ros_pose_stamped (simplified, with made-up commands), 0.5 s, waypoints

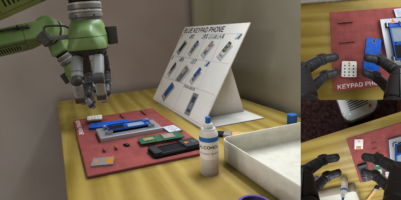R 381 -205 150, 0 0 -100, 33 95 0, 41, tips 18 -29 131, 18 29 131, -18 29 131, -18 -29 131. L 456 149 65, 46 -9 -89, -19 -98 0, 47, tips 18 32 131, 18 -31 131, -18 -32 131, -18 31 131. Camera 275 -785 275, 34 91 -22, 93 -36 -8
right_pose: {position: {x: 0.3809, y: -0.2055, z: 0.1498}, orientation: {x: 0.165, y: 0.986, z: 0.000, w: 0.001}}
right_gripper: {position: 0.0415}
right_thumb: {thumb_x: 0.0184, thumb_y: -0.0289, thumb_z: 0.1306}
right_index: {index_x: 0.0184, index_y: 0.0286, index_z: 0.1307}
right_middle: {middle_x: -0.0184, middle_y: 0.0285, middle_z: 0.1307}
right_ring: {ring_x: -0.0184, ring_y: -0.0285, ring_z: 0.1307}
left_pose: {position: {x: 0.4561, y: 0.1489, z: 0.0653}, orientation: {x: 0.966, y: -0.094, z: 0.238, w: 0.025}}
left_gripper: {position: 0.0469}
left_thumb: {thumb_x: 0.0184, thumb_y: 0.0317, thumb_z: 0.1306}
left_index: {index_x: 0.0184, index_y: -0.0313, index_z: 0.1306}
left_middle: {middle_x: -0.0184, middle_y: -0.0317, middle_z: 0.1308}
left_ring: {ring_x: -0.0184, ring_y: 0.0313, ring_z: 0.1307}

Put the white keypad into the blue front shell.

right_pose: {position: {x: 0.3817, y: -0.2061, z: 0.1495}, orientation: {x: 0.165, y: 0.986, z: 0.000, w: 0.001}}
right_thumb: {thumb_x: 0.0184, thumb_y: -0.0284, thumb_z: 0.1309}
right_index: {index_x: 0.0184, index_y: 0.0289, index_z: 0.1308}
right_middle: {middle_x: -0.0184, middle_y: 0.0288, middle_z: 0.1308}
right_ring: {ring_x: -0.0184, ring_y: -0.0288, ring_z: 0.1308}
left_pose: {position: {x: 0.4549, y: 0.1519, z: 0.0283}, orientation: {x: 0.967, y: -0.093, z: 0.237, w: 0.024}}
left_gripper: {position: 0.0472}
left_thumb: {thumb_x: 0.0184, thumb_y: 0.0319, thumb_z: 0.1308}
left_index: {index_x: 0.0184, index_y: -0.0320, index_z: 0.1311}
left_middle: {middle_x: -0.0184, middle_y: -0.0318, middle_z: 0.1307}
left_ring: {ring_x: -0.0184, ring_y: 0.0315, ring_z: 0.1312}
